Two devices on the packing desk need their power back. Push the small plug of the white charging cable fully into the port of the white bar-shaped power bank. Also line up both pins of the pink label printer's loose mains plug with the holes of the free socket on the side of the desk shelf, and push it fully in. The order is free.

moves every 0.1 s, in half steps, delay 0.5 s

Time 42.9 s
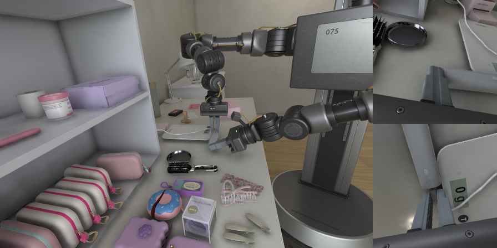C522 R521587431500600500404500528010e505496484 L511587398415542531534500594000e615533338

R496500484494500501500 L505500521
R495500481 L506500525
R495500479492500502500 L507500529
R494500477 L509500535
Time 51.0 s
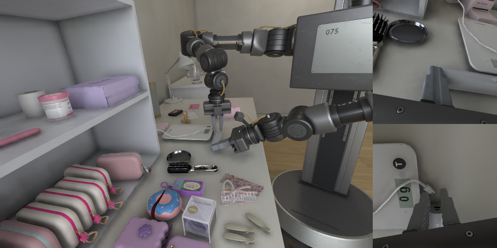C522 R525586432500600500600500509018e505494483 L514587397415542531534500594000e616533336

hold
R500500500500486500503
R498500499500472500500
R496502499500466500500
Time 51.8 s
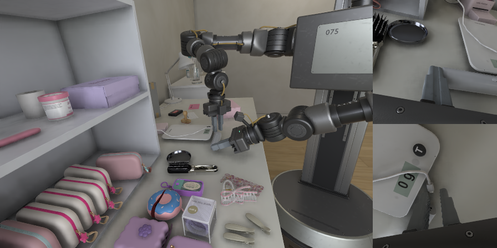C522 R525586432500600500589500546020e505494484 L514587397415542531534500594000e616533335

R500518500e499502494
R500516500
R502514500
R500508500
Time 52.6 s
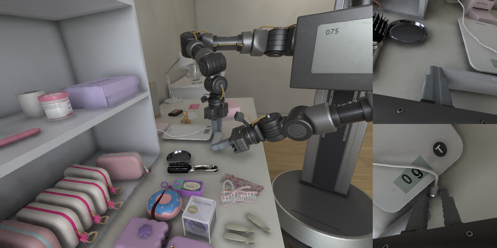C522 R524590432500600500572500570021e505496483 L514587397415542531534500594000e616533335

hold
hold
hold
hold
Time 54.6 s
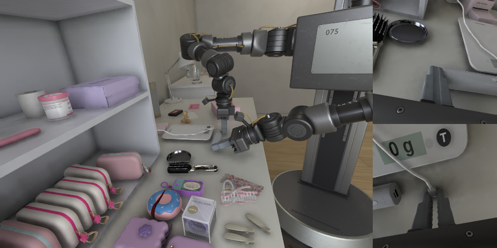C522 R533591435500600500527500596009e505497482 L514587397415542531534500594000e616533335

R500500500500500500509
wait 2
R496498501501500504500
R489498505503500512500
R477496508505500521500e495484464
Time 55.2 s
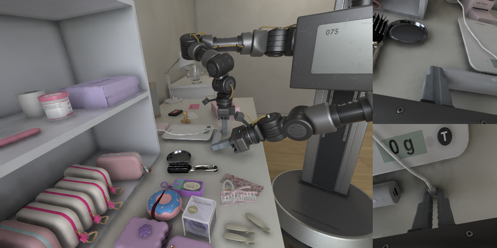C522 R533591435500600500527500596010e505497482 L514587397415542531534500594000e616533335

R467496510509500527500e496484443
R465496509510500531500e494484434
R471498507509500529500e495484429
R481498505505500521500e500482434
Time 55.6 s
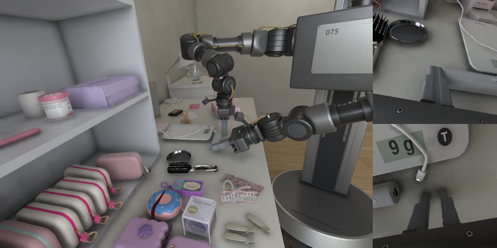C522 R532591435498600501527500596018e505497481 L514587397415542531534500594000e616533335

R489500505
hold
hold
R500502500502500500491
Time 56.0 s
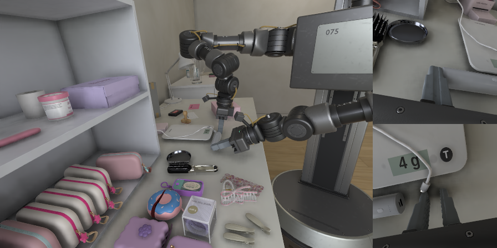C522 R526590437480598506527500596018e504494469 L514587397415542531534500594000e616533336

hold
hold
hold
hold
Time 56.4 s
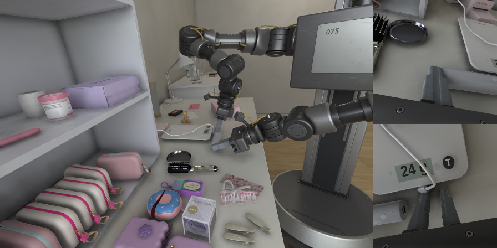C522 R524590438474596507527500596018e504492465 L514587397415542531534500594000e616533336

hold
hold
hold
hold
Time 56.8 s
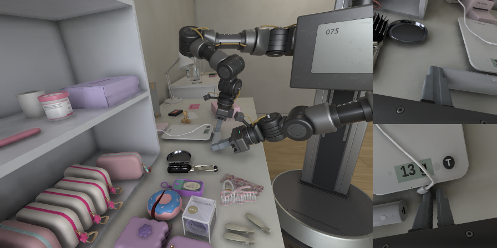C522 R524590438474596508527499596008e504492465 L514587397415542531534500594000e616533336

R500490500500512502505e503480481
R500480500501526504500e507460463
R500472500501534506500e511456454
R500472500503536505503
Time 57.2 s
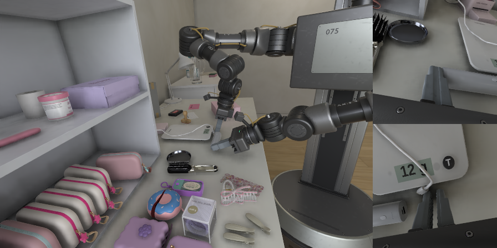C522 R524590438474596508527499596008e504492465 L514587397415542531534500594000e616533336

R498474500503538505500
R494478499503540505500
R491482498506538507500
R489484497508538506500
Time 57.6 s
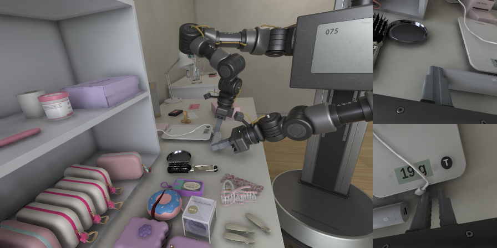C522 R524588438473596511538500593013e505486459 L513587397415542531534500594000e616533336

R487486497508538506500
R485486499508536506503e510484475
R487488499506532507500e512476472
R491490498506528507500e513472470
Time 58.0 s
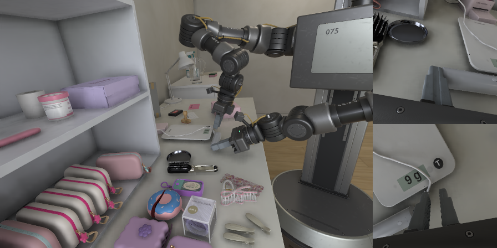C522 R524583438474594520561500579016e506482454 L513587397415542531534500594000e616533336

R496494499e509482479
R498498499502506501500
hold
hold
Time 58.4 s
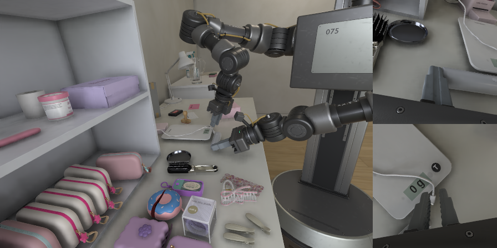C522 R521581437476592532579499562018e508478449 L513587397415542531534500594000e616533336

hold
hold
hold
R498508511488494493497
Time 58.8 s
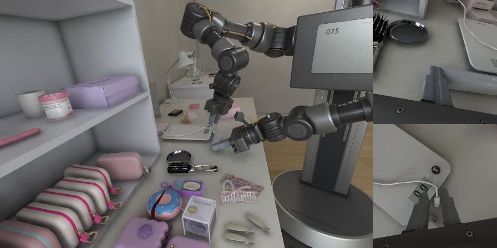C522 R520579437478590536585500553019e509476446 L514587397415542531534500594000e616533336

R496516517478490485500
R495522520472486480500
R495522514475486481500
R497520505481488488500e493540596
R498516500488492493500e495538565
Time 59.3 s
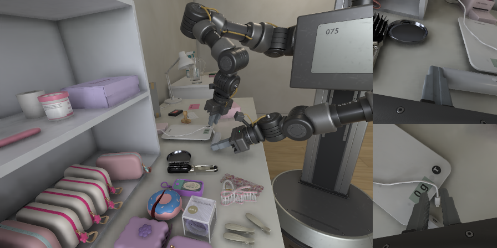C522 R520580438479593532583500555016e509476449 L514587397415542531534500594000e616533336

R499514502
R499512502
hold
hold
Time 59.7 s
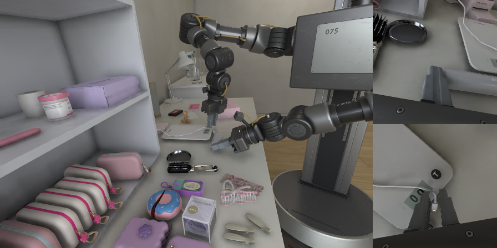C522 R519584440487598516579500562016e506482473 L513587397415542531534500594000e616533336

hold
R500500500500500498484
hold
hold
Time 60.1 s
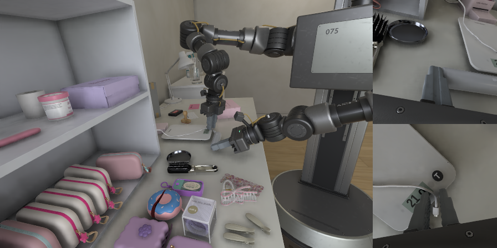C522 R518587440489598514577500563016e505485476 L514587397415542531534500594000e616533336

hold
hold
hold
hold
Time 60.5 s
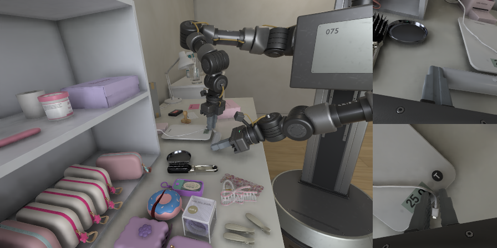C522 R518587440490598514578499563003e505485477 L514587397415542531534500594000e616533336

hold
hold
hold
hold
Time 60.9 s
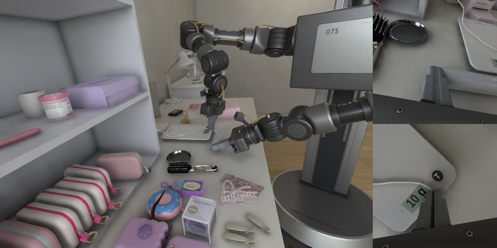C522 R518587440490598514578499563002e505485477 L514587397415542531534500594000e616533336

hold
hold
hold
hold
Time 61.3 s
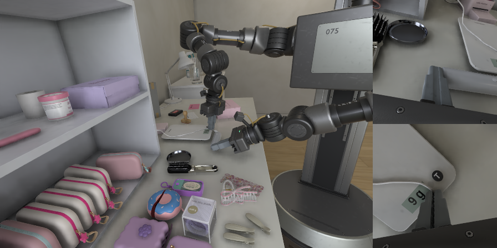C522 R518587440490598514578499563002e505485477 L514587397415542531534500594000e616533336

hold
hold
hold
R503498497
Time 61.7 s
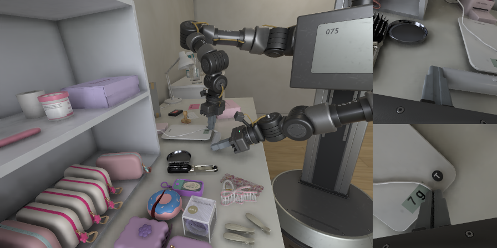C522 R518587440490598514577499563002e505485477 L514587397415542531534500594000e616533336

R509496494500500502500
R518496487503502503500
R523498484505504505500
R526502481508508506500
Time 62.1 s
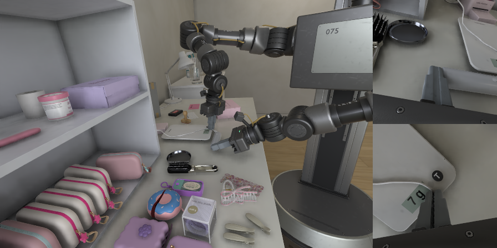C522 R518587440490598514577499563002e505485477 L514587397415542531534500594000e616533336

R525506484508508506500
R519510487508508506500
R512512491507506504500
R507512494507506504500
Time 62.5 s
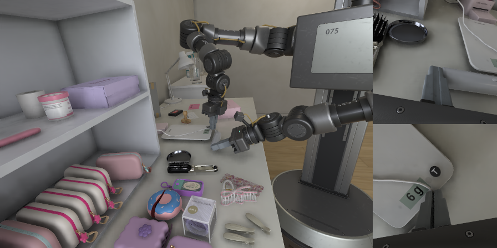C522 R522586438487598516579500562002e505484470 L514587397415542531534500594000e616533336

R503510497505504503510
R502506500502504501506
R500504502
R500500502500500500500
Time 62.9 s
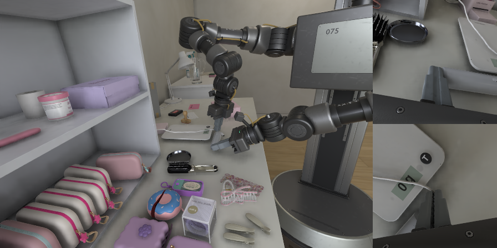C522 R525588436484596522582500558002e505485457 L514587397415542531534500594000e616533336

R500500500
R500502500502500501500
R500504500
R500504500502500501500
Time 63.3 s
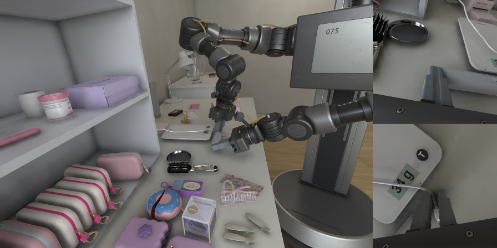C522 R525589435484596524583500556006e506486454 L514587397415542531534500594000e616533336

hold
R500500500
hold
hold
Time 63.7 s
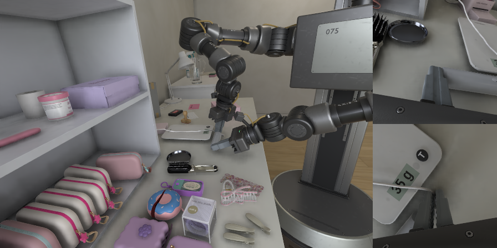C522 R525590435483595525583500556006e506486452 L514587397415542531534500594000e616533336

R500500500500484500500
R498500499500468500500e502496493
R498498499500460500500
R499498496500460500500
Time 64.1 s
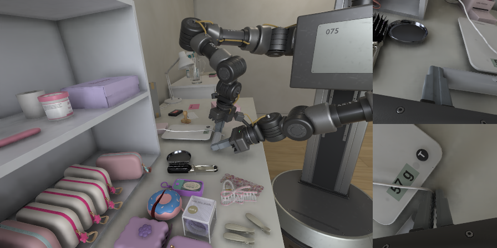C522 R525590435483595526583500556006e506487452 L514587397415542531534500594000e616533336

R499500496500460500500
R499500496500458500500
R500500498500460500500
R501500498500462500500
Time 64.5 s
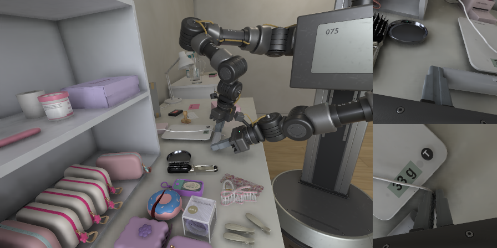C522 R525590435479595522572500569006e506486451 L514587397415542531534500594000e616533336

R501500498500468500500
R501500498500476500500
R501500498500488500500
hold
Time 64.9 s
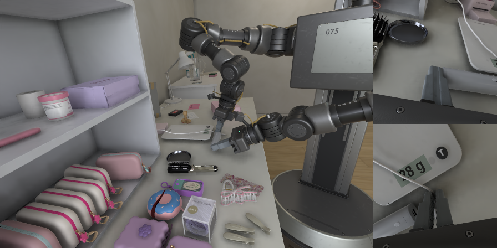C522 R525590434473595516550500587006e506487452 L514587397415542531534500594000e616533336

hold
hold
hold
hold
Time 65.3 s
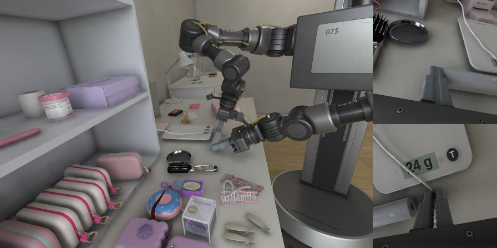C522 R525590434471595511534500594006e505488453 L514587397415542531534500594000e616533336

hold
R504500499498506492500
R508502498494510485500
R508502498492512485500
